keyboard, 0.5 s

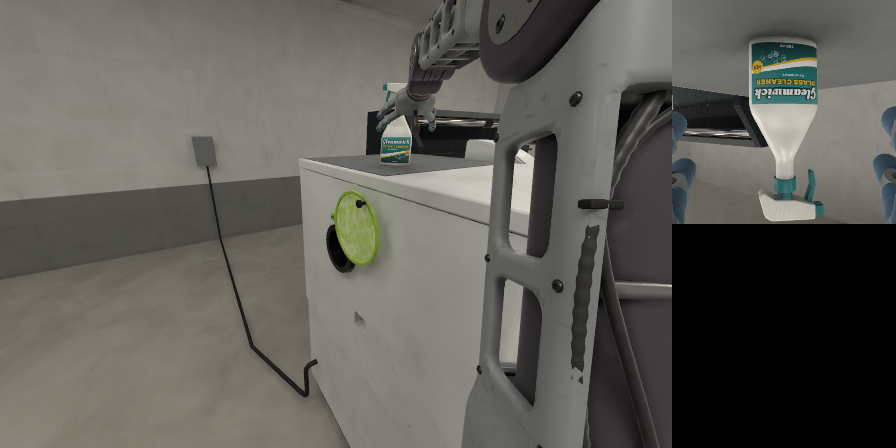R 202 -33 761, 8 40 91, -100 1 9, 126, tips 18 -74 147, 18 74 147, -18 74 147, -18 -74 146. Base. Head -27 21. Camera 1640, 0 35 94, 100 0 0

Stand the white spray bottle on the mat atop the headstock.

> a4 r22 s47 x1
